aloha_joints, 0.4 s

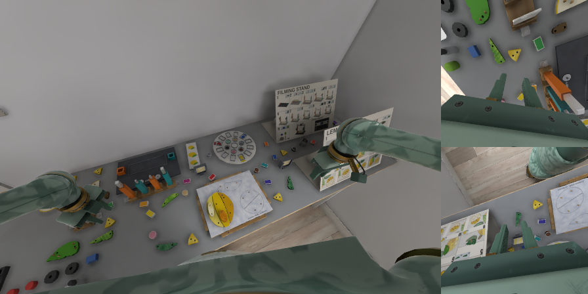R joints 33 82 -48 121 102 -93 58, 327 -400 192, 0 -1 -100, -13 99 -1, 28. L joints 46 76 -76 115 89 -79 -45, 322 383 111, -2 -1 -100, 95 -33 -1, 35. Torso joints 435. Base. Head -8 50. Camera 113 -11 667, 64 -9 -77, -14 -99 0
[0.807, 1.330, -1.321, 1.999, 1.558, -1.377, -0.786, 0.31, 0.570, 1.436, -0.845, 2.113, 1.776, -1.623, 1.010, 0.25, 0.435, 0.000, 0.000, 0.000, -0.141, 0.874]

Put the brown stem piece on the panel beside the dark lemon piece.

[0.868, 1.238, -1.248, 1.618, 1.713, -1.408, -1.747, 0.31, 0.571, 1.435, -0.845, 2.113, 1.776, -1.624, 1.010, 0.25, 0.435, 0.000, 0.000, 0.000, -0.141, 0.874]
